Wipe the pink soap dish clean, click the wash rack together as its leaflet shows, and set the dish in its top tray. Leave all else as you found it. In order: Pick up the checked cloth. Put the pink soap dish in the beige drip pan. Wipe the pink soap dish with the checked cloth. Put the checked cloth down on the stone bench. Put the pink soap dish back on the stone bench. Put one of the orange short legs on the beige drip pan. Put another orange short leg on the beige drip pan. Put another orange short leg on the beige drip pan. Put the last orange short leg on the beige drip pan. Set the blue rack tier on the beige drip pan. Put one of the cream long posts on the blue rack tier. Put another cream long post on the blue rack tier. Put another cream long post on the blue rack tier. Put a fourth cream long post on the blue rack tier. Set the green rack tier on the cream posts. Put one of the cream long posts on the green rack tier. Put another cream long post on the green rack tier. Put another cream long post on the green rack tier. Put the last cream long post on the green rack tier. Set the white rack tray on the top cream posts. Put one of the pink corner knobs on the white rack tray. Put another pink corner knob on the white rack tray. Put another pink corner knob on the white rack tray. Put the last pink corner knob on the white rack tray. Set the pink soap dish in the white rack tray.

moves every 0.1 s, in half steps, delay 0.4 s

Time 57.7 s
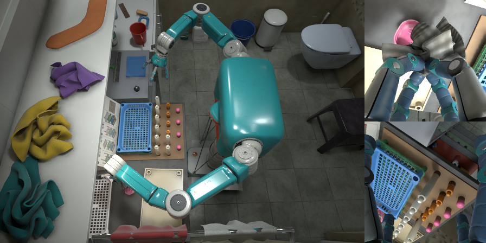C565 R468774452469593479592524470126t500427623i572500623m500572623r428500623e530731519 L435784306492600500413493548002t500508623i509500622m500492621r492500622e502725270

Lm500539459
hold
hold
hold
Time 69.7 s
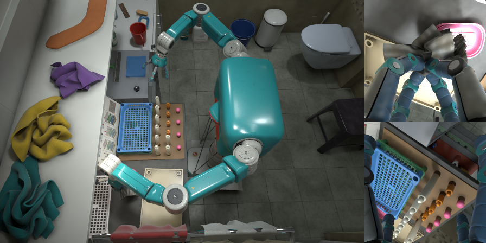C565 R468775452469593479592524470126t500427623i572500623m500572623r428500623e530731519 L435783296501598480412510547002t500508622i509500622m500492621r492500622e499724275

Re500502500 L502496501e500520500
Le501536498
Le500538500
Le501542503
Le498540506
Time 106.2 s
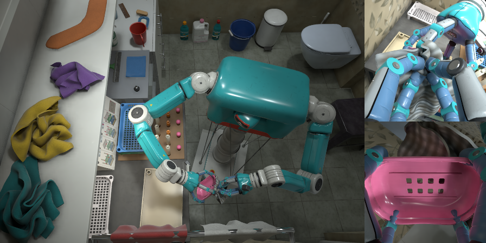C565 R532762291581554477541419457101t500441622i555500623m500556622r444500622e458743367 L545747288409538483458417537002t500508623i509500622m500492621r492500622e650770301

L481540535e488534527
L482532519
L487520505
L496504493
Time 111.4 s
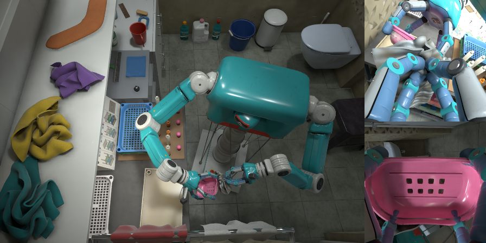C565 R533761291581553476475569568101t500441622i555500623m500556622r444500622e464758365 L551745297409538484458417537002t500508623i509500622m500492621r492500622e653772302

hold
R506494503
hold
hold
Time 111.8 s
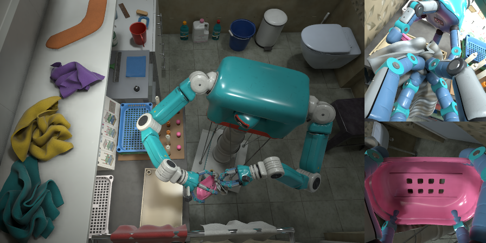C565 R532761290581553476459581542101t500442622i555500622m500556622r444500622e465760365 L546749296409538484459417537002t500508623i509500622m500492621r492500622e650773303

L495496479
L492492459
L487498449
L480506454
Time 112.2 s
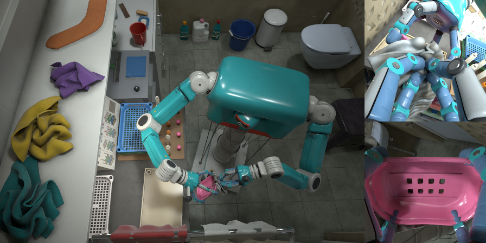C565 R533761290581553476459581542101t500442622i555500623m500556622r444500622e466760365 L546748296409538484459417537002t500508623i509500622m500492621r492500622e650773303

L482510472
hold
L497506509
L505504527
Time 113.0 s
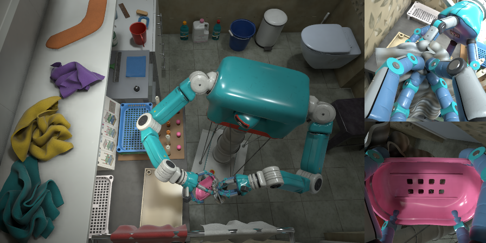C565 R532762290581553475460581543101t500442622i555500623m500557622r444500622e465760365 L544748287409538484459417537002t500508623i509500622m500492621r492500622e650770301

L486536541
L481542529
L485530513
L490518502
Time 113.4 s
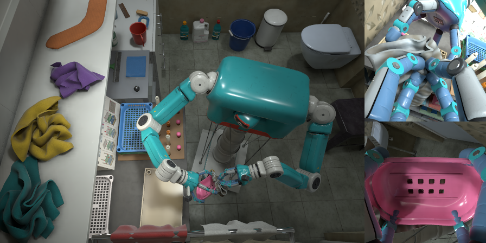C565 R533761291581553476459581542101t500442622i555500623m500557622r444500622e465760365 L545750298409538483459417537002t500508623i509500622m500492621r492500622e651773303

L497500492
L505486483
L509476476
L515468473
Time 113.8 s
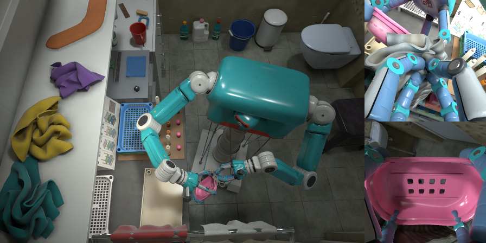C565 R532762290581553476459581541101t500442622i556500622m500557622r444500622e465760365 L543756304409537484459417537002t500508623i509500622m500492621r492500622e649778307

R507496507499498499500 L523466481e509484487
R506496505490492502500 L532464489e515486490
R503496503462476511500e508512497 L532468498e517486491
R501496501433458519500 L528472499
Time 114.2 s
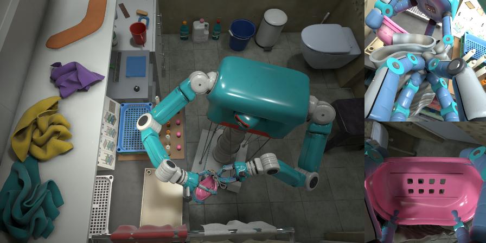C565 R532761290581553476459581541101t500442622i556500622m500556622r444500622e466760365 L545752300409538484459417537002t500508623i509500622m500492621r492500622e650776305

R500498503420448524500 L516484498
R499498501413444525500
R499498501412442524500 L496500502
R500498503413442525500 L489506498
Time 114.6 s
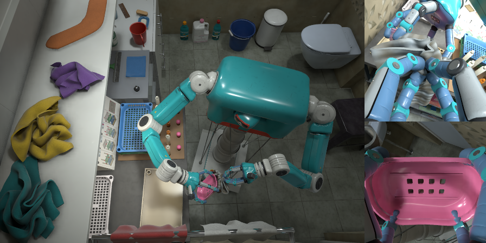C565 R533761291582552476451585519101t500442622i556500622m500556622r444500622e466761364 L551745298409538484458417537002t500508623i509500622m500492621r492500622e653773303

R501498501417446524500 L473520491
R501496501427454519500 L461530486
R499496501455472513500 L463528487
L474520492
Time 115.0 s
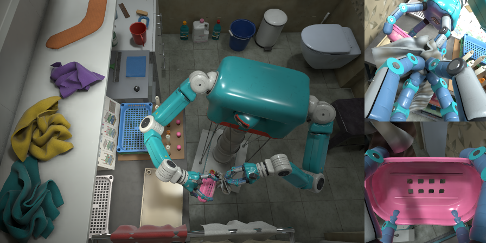C565 R533761291582552477443568453101t500442622i556500622m500556622r444500622e469764364 L552745298409538484458417537002t500508623i509500622m500492621r492500622e654772302

R501496501 L487510496
L497502500
hold
hold
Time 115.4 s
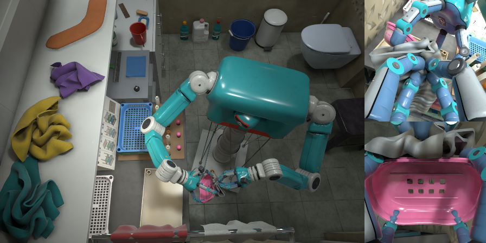C565 R533761291582553477459525412101t500442622i556500622m500556622r444500622e470765363 L544751294409538484458417537002t500508623i509500622m500492621r492500622e650773303

hold
L498490479
L497484462
L497496489
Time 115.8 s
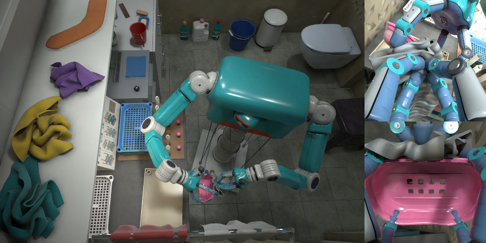C565 R533761290582553477459525412101t500442622i555500622m500556622r444500622e470765363 L543752294409538484459417537002t500508623i509500622m500492621r492500622e650774304

L498512528
L499524557
L500524558
L498508517
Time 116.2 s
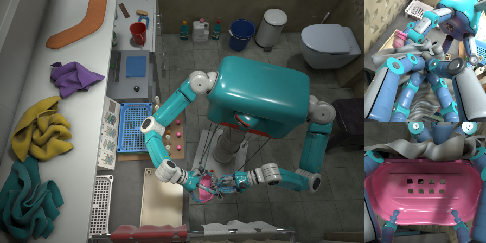C565 R533761290582553477459525413101t500442622i555500622m500556622r444500622e470765363 L543750290409538484459417537002t500508623i509500622m500492621r492500622e650772302

L498486470
L498474441
L500474442
L499492483
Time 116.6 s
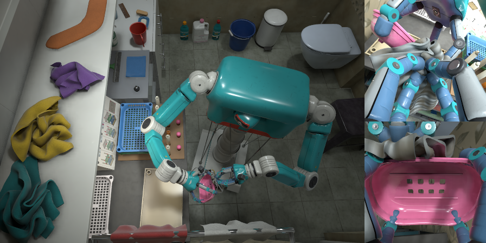C565 R533761291582553477459525412101t500442622i555500622m500556622r444500622e470765363 L543754299409538484459417537002t500508623i509500622m500492621r492500622e649776306

L499512527
L499522551
R504494504 L503520555
L527500542
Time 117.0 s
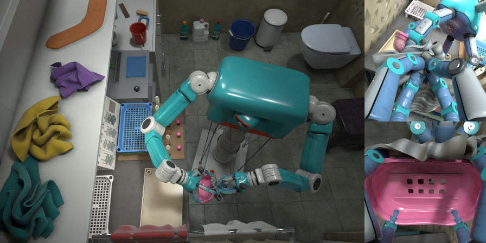C565 R532761290582553477458525413101t500442622i555500622m500556622r444500622e470765363 L543750289409538484459417537002t500508623i509500622m500492621r492500622e650771302

L550480525e527508503
L540480513
hold
hold
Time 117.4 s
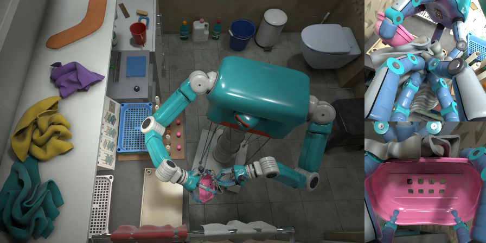C565 R533761291582553477459525412101t500442622i555500622m500556622r444500622e470765363 L544754299409538484458417537002t500508623i509500622m500492621r492500622e650775305

hold
hold
hold
L507512487500504508500
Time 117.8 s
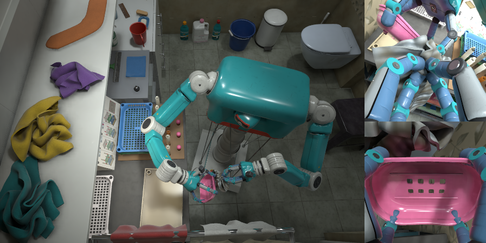C565 R533761291582553477459525412101t500442622i555500622m500556622r444500622e470765363 L550751301409538484458417537002t500508623i509500622m500492621r492500622e654776305

L515528470501508517500
L523542455501512523500
L522548450501514528500
L522550447501514531500
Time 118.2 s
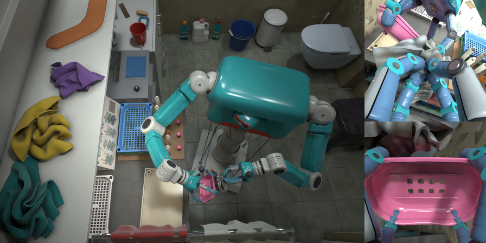C565 R533761291582553477459525412101t500442622i555500622m500556622r444500622e470765363 L550751301409537484459417537002t500508623i509500622m500492621r492500622e654776305

L522550447500512530500
L520542453501508525500
L515528467501506520500m500538461
L507512484498504511500
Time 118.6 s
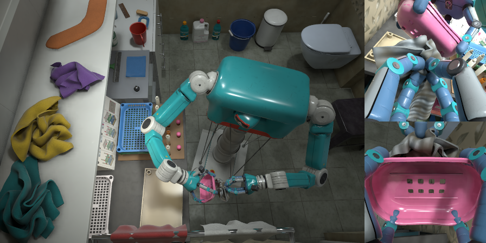C565 R533761291582553477459525412101t500442622i555500622m500556622r444500622e470765363 L554761290402520493479410539002t500508623i509500622m500492620r492500622e666783311

L501502499499502504500
hold
hold
hold
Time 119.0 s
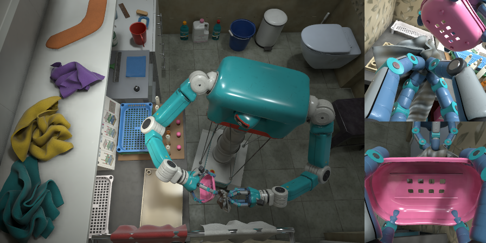C565 R533761290582553477459525412101t500442622i555500622m500556622r444500622e470765363 L558769282400505498495408539002t500508623i509500622m500493620r492500622e672786315

hold
hold
L500496503
hold
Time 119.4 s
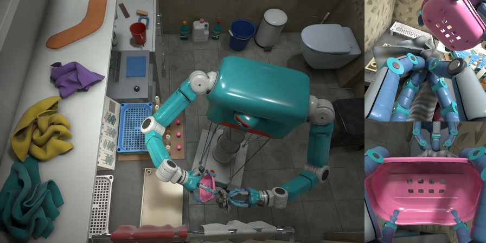C565 R533761291582553477459525412101t500442622i555500622m500556622r444500622e470765363 L558769281400503499497408539002t500508623i509500622m500493620r492500622e672787316

hold
hold
hold
hold
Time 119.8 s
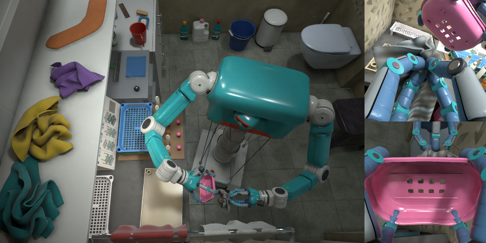C565 R533761291582553477459525412101t500442622i555500622m500556622r444500622e470765363 L558769281400503499497408539002t500508623i509500622m500493620r492500622e672787316

hold
hold
hold
hold
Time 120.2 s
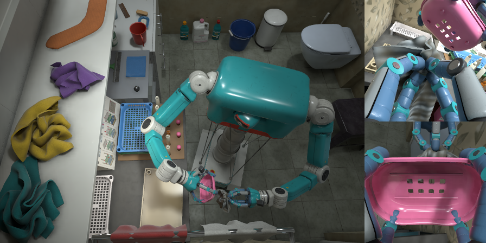C565 R533761291582553477459525412101t500442622i555500622m500556622r444500622e470765363 L558769281400503499497408540002t500508623i509500622m500493620r492500622e672787316

hold
hold
hold
hold
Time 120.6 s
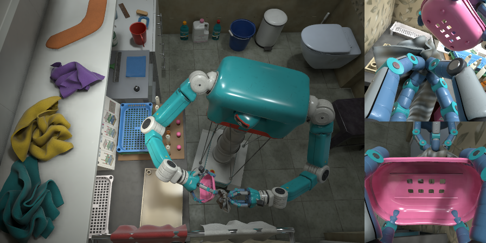C565 R533761291582553477459525412101t500442622i555500622m500556622r444500622e470765363 L558769281400503499497408540002t500508623i509500622m500493620r492500622e672787316

hold
hold
hold
hold
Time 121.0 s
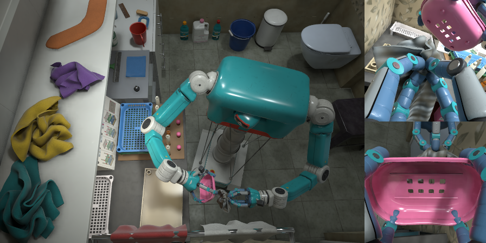C565 R533761291582553477459525412101t500442622i555500622m500556622r444500622e470765363 L558769281400503499497408540002t500508623i509500622m500493620r492500622e672787316

hold
R483512503503502508500
R465530505508506518500
R452544507512508525500 L500496503
R444552507515510531500
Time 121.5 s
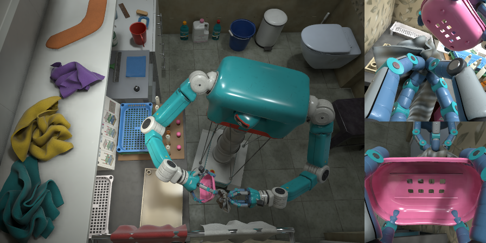C565 R533761291582553477459525412101t500442622i555500622m500556622r444500622e470765363 L558769281400503499497408540002t500508623i509500622m500493620r492500622e672787316

R441554508515512531500
R441554508515510531500e486490512
R439556506517510532500
R441554505515512533500
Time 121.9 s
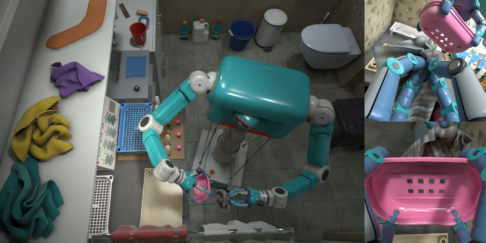C565 R526767291574563477453525415101t500442622i555500622m500556622r444500622e467763365 L558769281400503499497408539002t500508623i509500622m500493620r492500622e672787316

R439554506514512532500
R441554508515510531500
R441554508517510532500
R442554506515512533500
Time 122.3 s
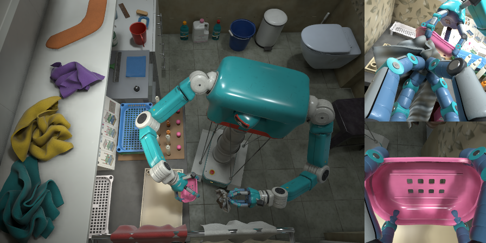C565 R513781293555581481441522422101t500442622i555500622m500556622r444500622e464760368 L558769281400503499497408539002t500508623i509500622m500493620r492500622e672787316

R442556506514512532500
R442560506515510531500
R446572502514510529500
R453582500509510528500
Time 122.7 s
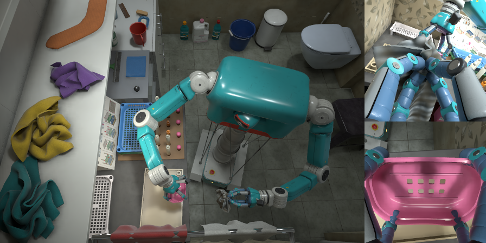C565 R499794294533594488431515429101t500442622i555500622m500556622r444500622e462757368 L558769281400503499497408540002t500508623i509500622m500493620r492500622e672787316

R470576500505506518500
R486564500502504510500e517530497
R496548502
R499532501
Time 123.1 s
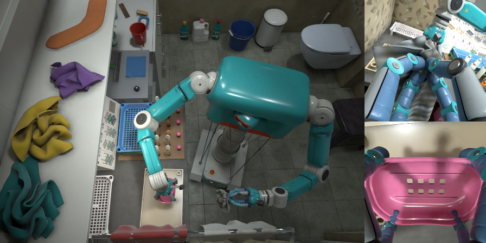C565 R485808296510600497423506437101t500442622i555500622m500556622r444500622e463757366 L558769281400503499497408540002t500508623i509500622m500493620r492500622e672787316

R500512500
R501502501
hold
hold
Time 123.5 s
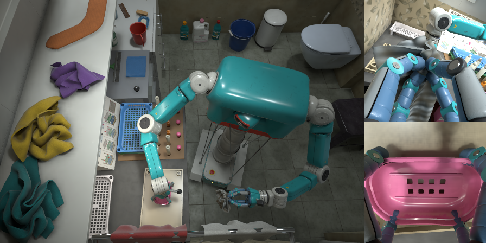C565 R481823296500600500421500439101t500442622i555500622m500556622r444500622e466763366 L558769281400503499497408539002t500508623i509500622m500493620r492500622e672787316

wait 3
R500496503t500515501i479500500m500479500r521500500
Rt500505501i493500501m500493501r507500501
R501494501t500499500i501500500m500501500r499500500
R500494500t500498500i502500500m500502500r498500500
Rt500498500i503500500m500503500r497500500
Rt500497500i503500500m500503500r497500500
Rt500489500i513500500m500512500r488500500
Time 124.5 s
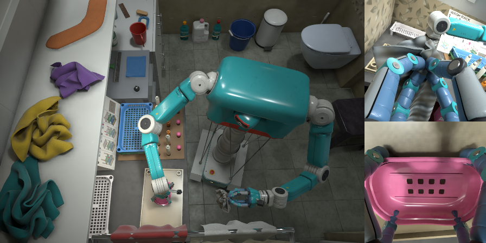C565 R481825296500600500421500439102t500441622i556500623m500557622r443500622e467763366 L558769281400503499497408540002t500508623i509500622m500493620r492500622e672787316

R501492501t500490501i514500500m500513500r484500500
R500486503t500492500m500510500r490500500
R500478503t500498500
R500466503m500500501r502500501
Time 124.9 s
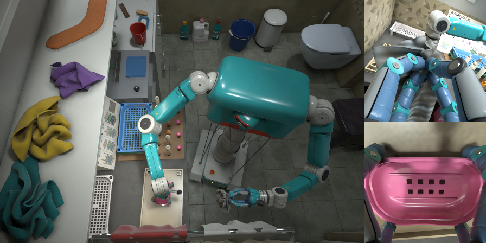C565 R481825295500600500421500439109t500438622i559500623m500560622r440500622e467763366 L558769281400503499497408540002t500508623i509500622m500493620r492500622e672787316

R501460501500492500500t500500501
R501470501500456500500i499500501
R500488503501418501500
R501496501501400501500
